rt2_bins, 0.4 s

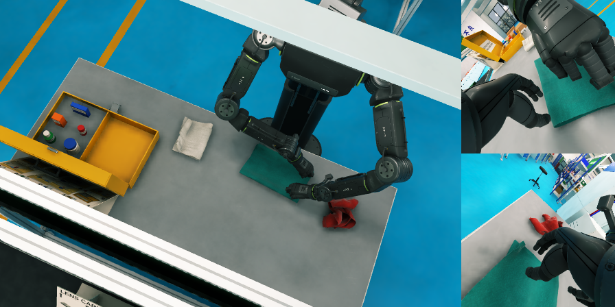R 285 112 68, 0 1 -100, 10 100 1, 34, tips 13 16 105, 20 63 105, 5 63 105, -8 34 56, -18 33 50. L 391 121 72, 0 -3 -100, -8 100 -3, 34, tips 13 -16 104, 20 -63 105, 5 -62 106, -8 -34 56, -18 -33 50. Base. Camera 1051 -12 1894, -36 -10 -93, -40 92 6

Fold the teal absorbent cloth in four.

0 119 133 102 128 128 128 146 128 128 128 128 128 128 128 128 128 128 128 128 128 128 128 126 127 100 128 129 126 148 128 128 128 128 128 128 128 128 128 128 128 128 128 128 128 128 128 128
